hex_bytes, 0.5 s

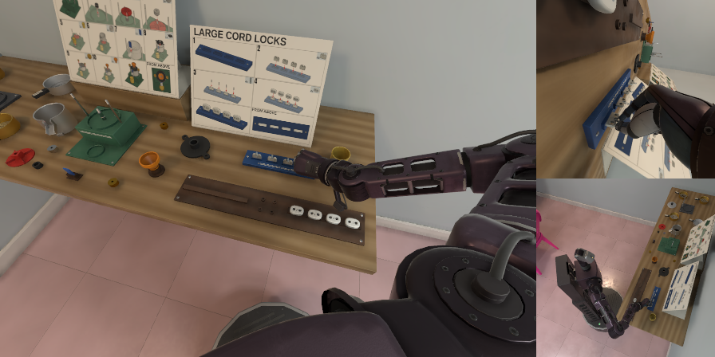R 103 508 420, 9 60 80, -99 -5 15, 0, tips 13 32 105, 13 48 106, 5 36 61, -8 34 53, -18 33 49. Base. Head -22 54. Camera 550, 0 81 58, 100 0 0

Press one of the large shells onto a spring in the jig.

800800800800800800B057FE7188017F18E07F480080080E8027FE80C7FC80080C800800800800800
